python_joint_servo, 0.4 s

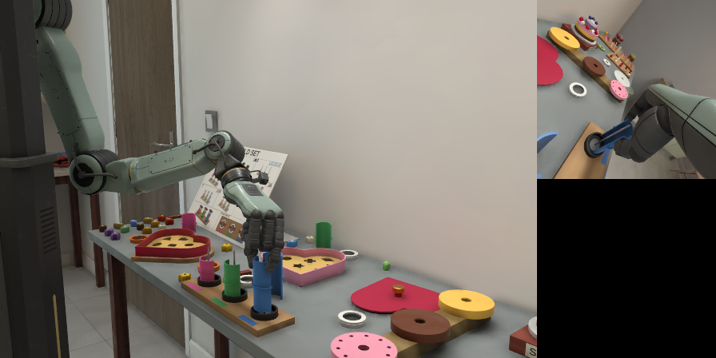R joints 95 13 94 -33 -73 34, -73 -576 928, -22 -2 -97, -64 -75 17, 23, tips 19 27 148, 20 85 150, 8 52 81, -13 50 72. Torso joints 745. Base. Camera -990 -809 1262, 96 23 -17, 23 -97 -1
arm.servo_j([1.650, 0.230, 1.635, -0.584, -1.273, 0.591])
arm.gripper.move(0.023)
arm.move_thumb(0.019, 0.027, 0.148)
arm.move_index(0.020, 0.085, 0.150)
arm.move_middle(0.008, 0.052, 0.081)
arm.move_ring(-0.013, 0.050, 0.072)
torso.move(0.745)
base.move(0.000, 0.000, 0.000)

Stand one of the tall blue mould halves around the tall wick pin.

arm.servo_j([1.651, 0.228, 1.630, -0.585, -1.266, 0.594])
arm.gripper.move(0.008)
arm.move_thumb(0.018, 0.032, 0.147)
arm.move_index(0.020, 0.080, 0.149)
arm.move_middle(0.008, 0.053, 0.080)
arm.move_ring(-0.013, 0.050, 0.071)
